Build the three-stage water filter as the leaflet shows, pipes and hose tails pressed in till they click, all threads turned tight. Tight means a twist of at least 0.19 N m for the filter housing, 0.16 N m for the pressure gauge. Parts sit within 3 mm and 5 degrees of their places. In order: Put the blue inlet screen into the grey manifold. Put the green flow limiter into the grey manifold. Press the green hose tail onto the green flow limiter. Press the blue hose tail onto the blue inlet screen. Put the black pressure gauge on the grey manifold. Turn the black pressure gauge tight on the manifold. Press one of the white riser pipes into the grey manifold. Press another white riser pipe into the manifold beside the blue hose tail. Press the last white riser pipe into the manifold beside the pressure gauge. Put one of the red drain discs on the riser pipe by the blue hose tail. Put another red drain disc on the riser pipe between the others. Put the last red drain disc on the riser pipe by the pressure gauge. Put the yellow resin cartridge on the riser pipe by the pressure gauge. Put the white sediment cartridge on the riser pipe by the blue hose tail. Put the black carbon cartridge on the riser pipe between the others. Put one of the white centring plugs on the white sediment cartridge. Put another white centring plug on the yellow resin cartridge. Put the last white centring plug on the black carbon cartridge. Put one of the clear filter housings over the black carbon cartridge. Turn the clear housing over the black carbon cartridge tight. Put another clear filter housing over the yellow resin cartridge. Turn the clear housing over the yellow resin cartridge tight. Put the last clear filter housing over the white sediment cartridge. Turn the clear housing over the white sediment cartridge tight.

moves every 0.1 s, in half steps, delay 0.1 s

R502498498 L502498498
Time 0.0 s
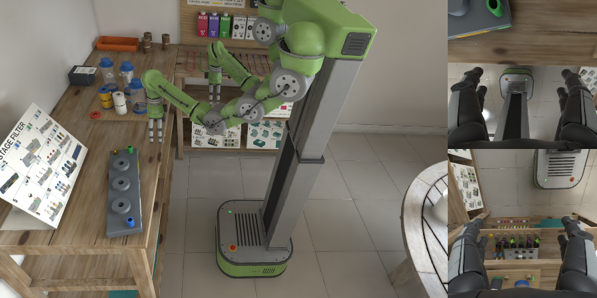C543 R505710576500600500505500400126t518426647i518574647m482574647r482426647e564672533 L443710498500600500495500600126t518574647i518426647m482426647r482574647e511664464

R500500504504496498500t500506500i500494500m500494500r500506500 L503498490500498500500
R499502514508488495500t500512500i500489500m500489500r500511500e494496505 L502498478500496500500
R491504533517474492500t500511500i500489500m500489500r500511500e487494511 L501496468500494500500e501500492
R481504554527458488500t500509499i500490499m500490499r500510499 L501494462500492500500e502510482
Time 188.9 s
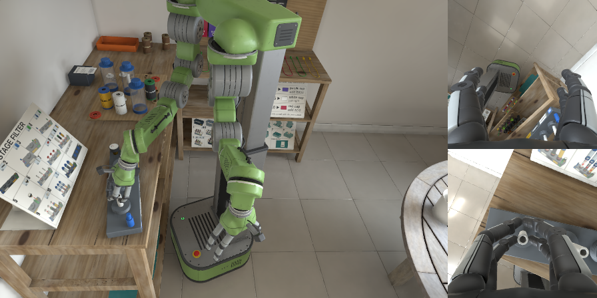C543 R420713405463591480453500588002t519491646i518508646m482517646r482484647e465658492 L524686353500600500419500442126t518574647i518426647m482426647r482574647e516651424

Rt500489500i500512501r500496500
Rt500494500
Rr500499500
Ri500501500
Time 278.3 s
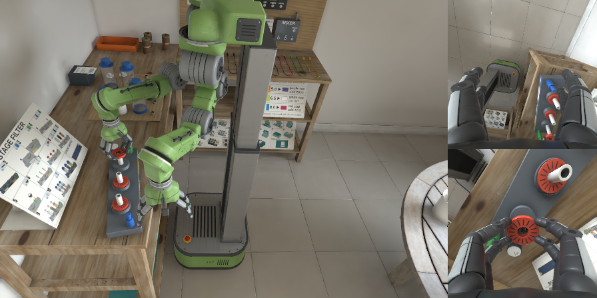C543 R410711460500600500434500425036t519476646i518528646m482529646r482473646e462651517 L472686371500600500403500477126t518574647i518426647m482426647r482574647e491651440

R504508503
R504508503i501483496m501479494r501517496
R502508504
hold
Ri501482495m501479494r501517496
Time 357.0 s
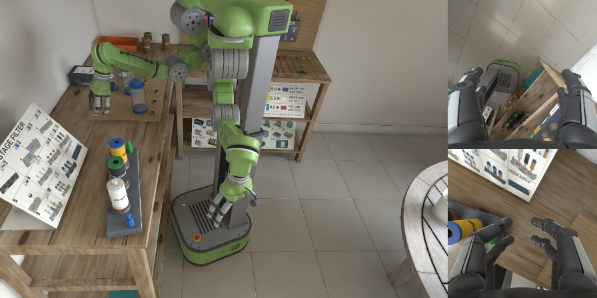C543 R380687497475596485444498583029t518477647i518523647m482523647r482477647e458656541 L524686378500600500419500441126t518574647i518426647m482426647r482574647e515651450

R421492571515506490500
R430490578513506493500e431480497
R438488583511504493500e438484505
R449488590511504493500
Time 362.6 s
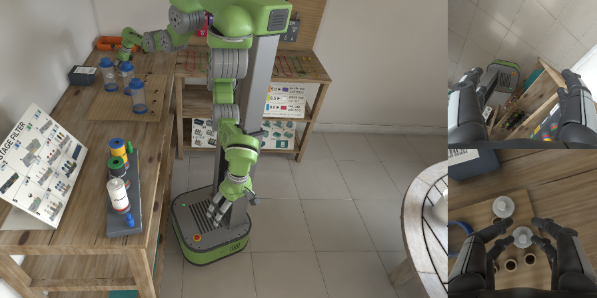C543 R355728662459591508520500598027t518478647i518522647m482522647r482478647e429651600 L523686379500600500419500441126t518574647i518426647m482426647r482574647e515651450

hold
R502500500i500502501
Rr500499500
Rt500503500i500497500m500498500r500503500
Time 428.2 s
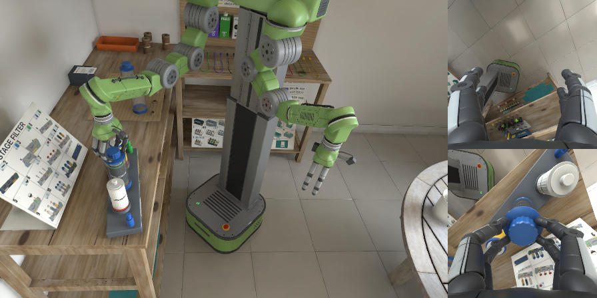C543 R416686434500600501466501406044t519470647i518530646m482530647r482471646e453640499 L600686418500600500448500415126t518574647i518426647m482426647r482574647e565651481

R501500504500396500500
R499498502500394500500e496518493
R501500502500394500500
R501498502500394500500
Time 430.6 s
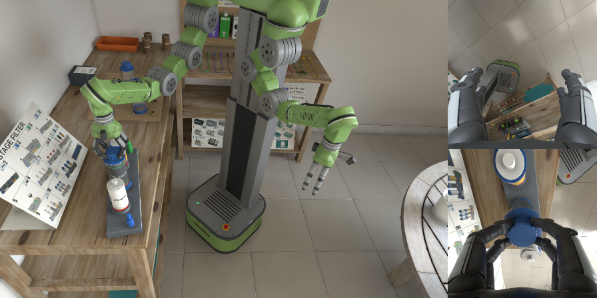C543 R416686434499600500600501493026t519479646i518521646m482523646r482477646e453647498 L600686418500600500448500415126t518574647i518426647m482426647r482574647e565651481

R499498502500604500500t500517493i500474489m500474490r500526490
R499498504500606500500t500520492i500471487m500471488r500529488
R499496504500606500500m500471487r500529487e499490502
R499498504500606500500t499519492m500471488r500529488
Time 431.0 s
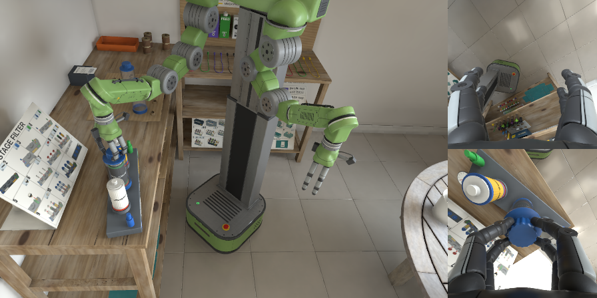C543 R416686434500600501566500425026t519480646i518521646m482523646r482477646e453644498 L600686418500600500448500415126t518574647i518426647m482426647r482574647e565651481

R499496504500606500500t499518492i500473488m500472488r500528488
R499496504500606500500t499517493m500473489r500527489
R499496504500606500500
R498496506500606500500e499488502
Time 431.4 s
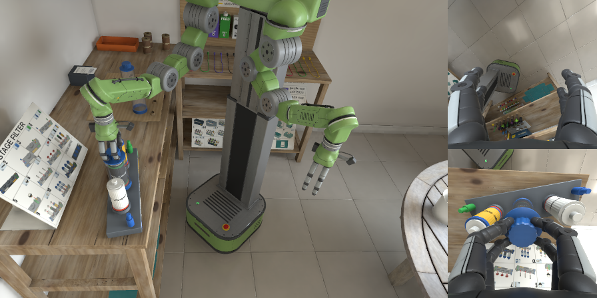C543 R416687434500600500491501400026t519480646i518521646m482523646r482477646e454641499 L600686418500600500448500415126t518574647i518426647m482426647r482574647e565651481

R498498506500606500500
R498498506500606500500
R498496506500606500500
R498496506500606500500e499484502
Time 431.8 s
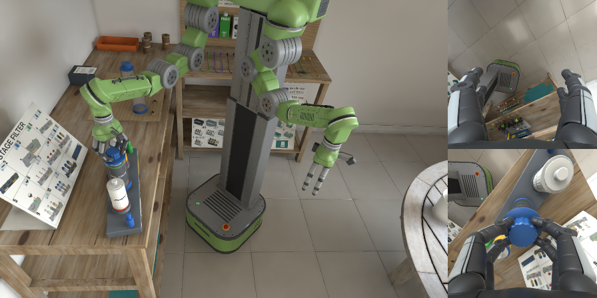C543 R416687434501600500429500430026t519480646i518521646m482523646r482477646e454639500 L600686418500600500448500415126t518574647i518426647m482426647r482574647e565651481

R500496506500606500500
R500498508500606500500
R500498508500606500500
R500496506500606500500e500484500
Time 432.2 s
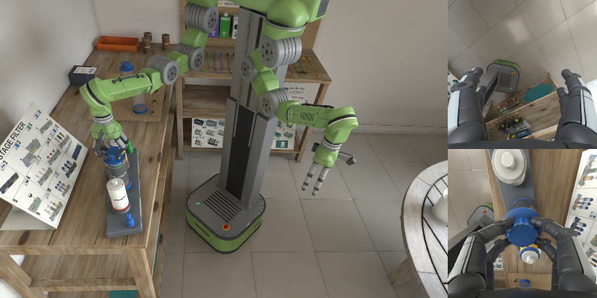C543 R416687434501600500400501502026t519480646i518521646m482523646r482477646e454635501 L600686418500600500448500415126t518574647i518426647m482426647r482574647e565651481

R502496507500606500500
R502496507500600500500
R502496507500582500500
R502496507500558500500e499492498
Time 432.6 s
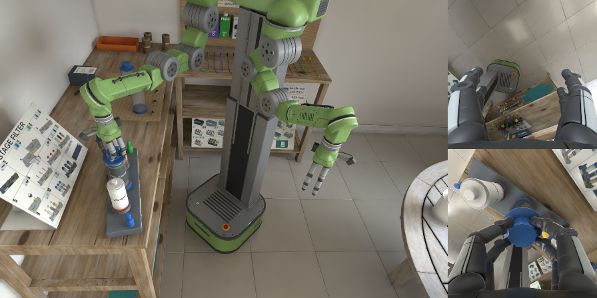C543 R415687434500600499431501573026t519480646i518521646m482523646r482477646e454631501 L600686418500600500448500415126t518574647i518426647m482426647r482574647e565651481

R502496507500528500500
R502496507500508500500
hold
hold
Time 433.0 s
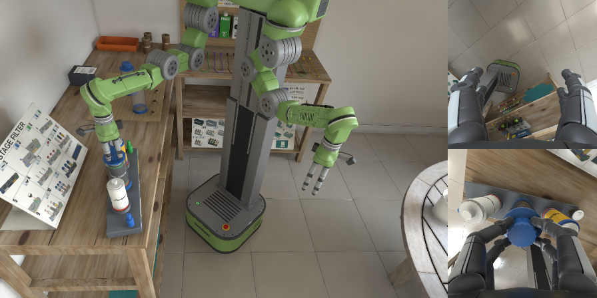C543 R415687434500600499454500589026t519479646i518521646m482523646r482477646e455631501 L600686418500600500448500415126t518574647i518426647m482426647r482574647e565651481

Rt499512496i501482494m501482494r501518494
Rt500503499i500496499m500496499r500505499
Rt500499500i500501500m500501500r500499500
Rt500499500i500501500m500501500r500499500
R503498505t500499500i500502500m500502500r500499500
Rt500499500i500502500m500502500r500499500
Rt500497500i500504500m500504500r500498500
Rt500498499m500502499r500498499
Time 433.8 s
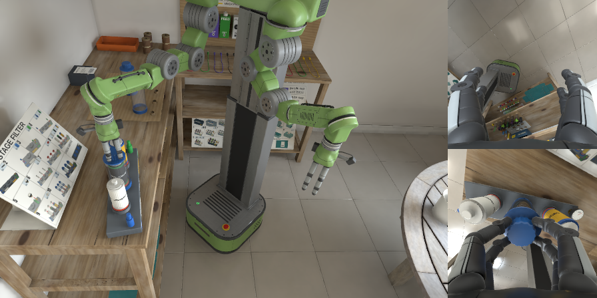C543 R416687434500600499454500589032t520476647i518524646m482525646r482474647e455630501 L600686418500600500448500415126t518574647i518426647m482426647r482574647e565651481

Rt499498499i500502500m500501500
Rt500500499r500500499
R501498502500492500500t500498500i500502499m500502500r500499500
R501498502500470500500t500497501i500503500
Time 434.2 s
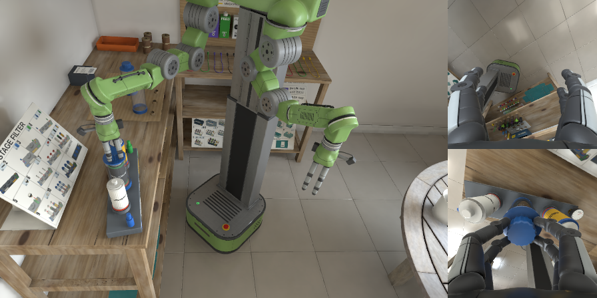C543 R416687434500600500453500588038t519473646i518527646m482527646r482472646e455630501 L600686418500600500448500415126t518574647i518426647m482426647r482574647e565651481

R499498502500444500500t499497501m500502501r500498501
R499500504500420500500
R499498504500402500500
R501500504500396500500e497522497
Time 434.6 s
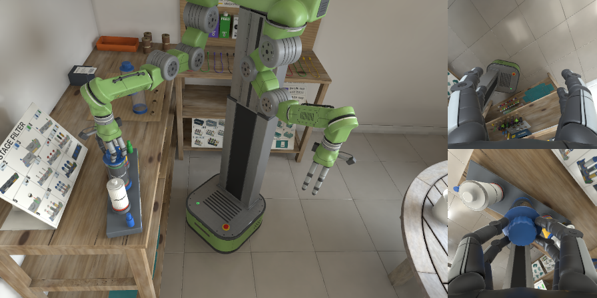C543 R416687434500600500423500564043t519470647i518529646m482530647r482471646e454632501 L600686418500600500448500415126t518574647i518426647m482426647r482574647e565651481

R501498502498394499500
R501500504500394500500
R499498504500394500500
R499498502500394500500e496518493
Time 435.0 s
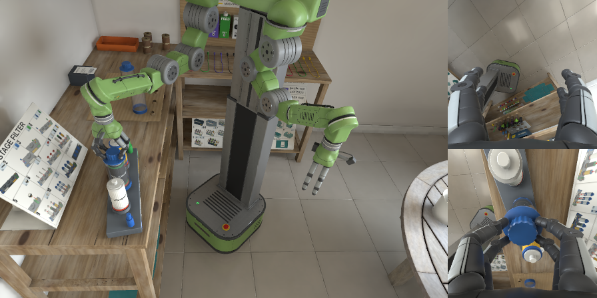C543 R416687434500600500402500479043t518470647i518529646m482530647r482470647e454637500 L600686418500600500448500415126t518574647i518426647m482426647r482574647e565651481

R499498502500394500500
R501500504501396498500
R501498504501394498500
R501498502500394500500
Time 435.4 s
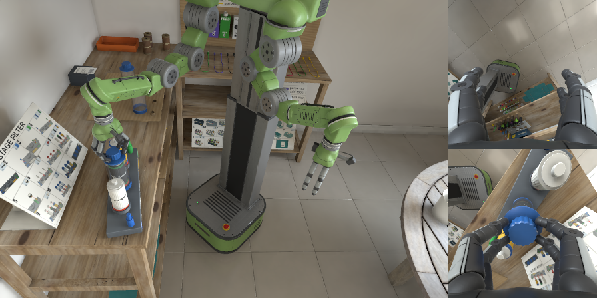C543 R416687434501600500447501415043t518470647i518529646m482530647r482470647e453640499 L600686418500600500448500415126t518574647i518426647m482426647r482574647e565651481

R501498502500394500500
R501498504500396500500e497520495
R499498502498396499500
R499500502500394500500
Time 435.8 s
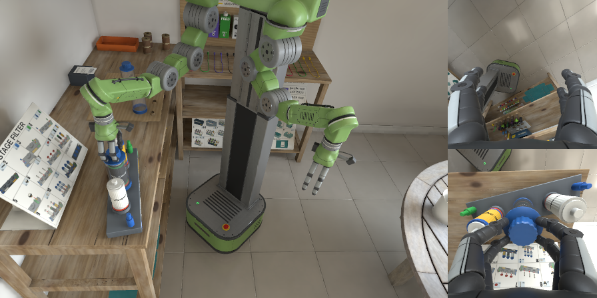C543 R416687434500600501515501401043t518470647i518529646m482530647r482470647e453643499 L600686418500600500448500415126t518574647i518426647m482426647r482574647e565651481

R499500504500394500500
R501500504500394500500
R501498504500394500500
R501498502500396500500
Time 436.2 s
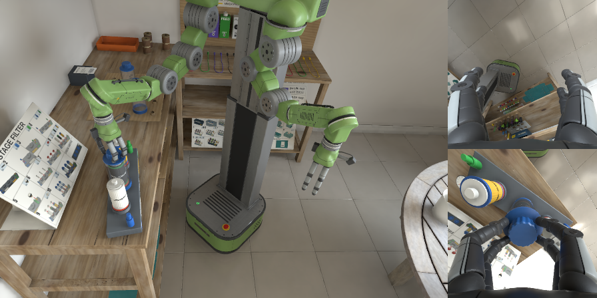C543 R416687434500600500582500442043t518470647i518529646m482530647r482470647e453646498 L600686418500600500448500415126t518574647i518426647m482426647r482574647e565651481

R501498502500400500500t500501500i500499500m500498499r500501500
R501498502500418500500t500506499i500492499m500491498r500508499
R499498502500442500500t500501500i500499500m500499500r500501500
R499498504500472500500
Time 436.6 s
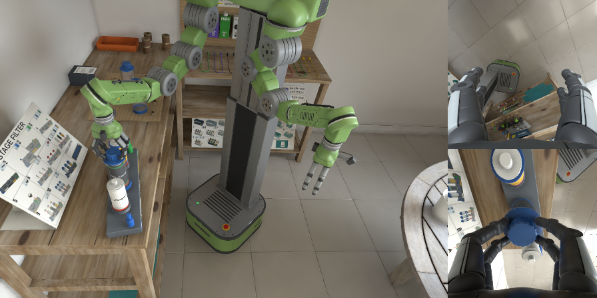C543 R416687434500600500599500510040t518472646i518528646m482527646r482472646e453647498 L600686418500600500448500415126t518574647i518426647m482426647r482574647e565651481

R501498504500492500500
Rr500499500
Rt500504500i500497500m500496500r500504500
Rt500505500i500496500m500495500
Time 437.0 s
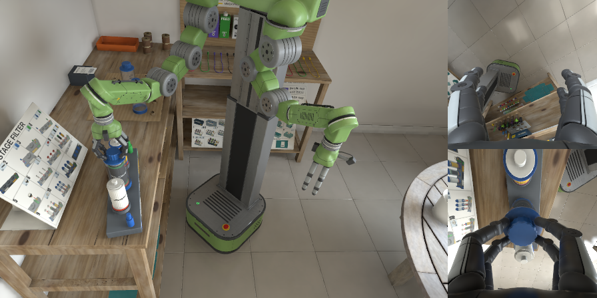C543 R416687434500600501597500524040t518472647i518528646m482528647r482472646e453647498 L600686418500600500448500415126t518574647i518426647m482426647r482574647e565651481

Rt500505500m500495500r500505500
Rt500504500i500496500m500499500r500501500
Rt500502499i500498500m500496499r500503499
Rt500512495i500483494m500481493r500518494
Rt500520492i500472488m500470487r500529488
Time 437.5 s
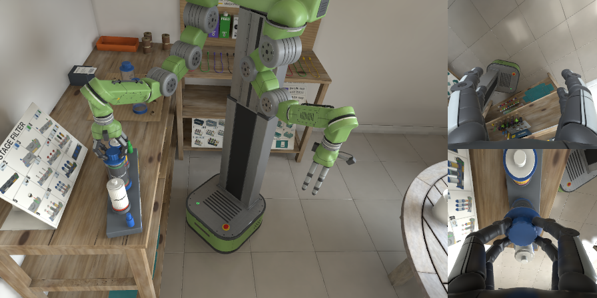C543 R416687434500600501597500523032t518476647i518524646m482524647r482475646e453647498 L600686418500600500448500415126t518574647i518426647m482426647r482574647e565651481

Ri500474489m500472488r500527489
R501498504498508499500t500520493i500473489m500471488r500529488
R501498504498528499500t500522491i500469486m500467485r500532486
R501498504500554500500t499523490i500468485m500466484r500533485
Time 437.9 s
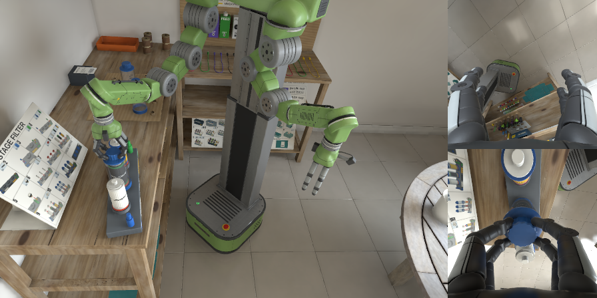C543 R416687434500600500599500514027t519479646i518522645m482522646r482478646e453648498 L600686418500600500448500415126t518574647i518426647m482426647r482574647e565651481

R501498504500580500500i500467485r500533484e499494498
R499498504500596500500t499524489i500466483m500464482r500535483
R499498504500602500500
R501498504500604500500
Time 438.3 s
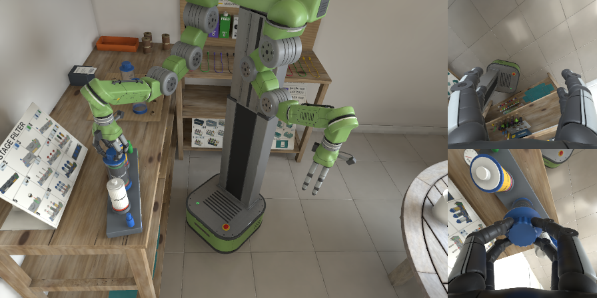C543 R416687434500600501586501449026t519479645i518522645m482522646r482478645e453646498 L600686418500600500448500415126t518574647i518426647m482426647r482574647e565651481

R501498504500604500500e500490500
R499498504500604500500
R499498504500604500500
R501498504500604500500
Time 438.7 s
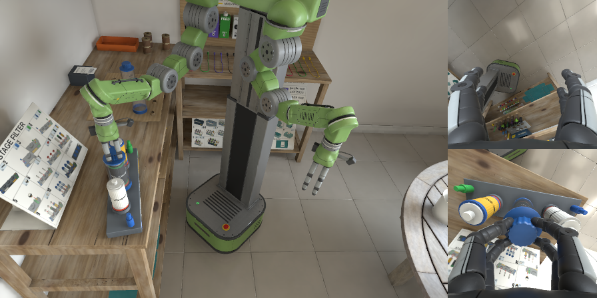C543 R416687434500600501534501406026t519479645i518522645m482522646r482478645e453644498 L600686418500600500448500415126t518574647i518426647m482426647r482574647e565651481

R501498504500604500500e499490502
R499498504500604500500
R501498504500604500500
R501498504500604500500
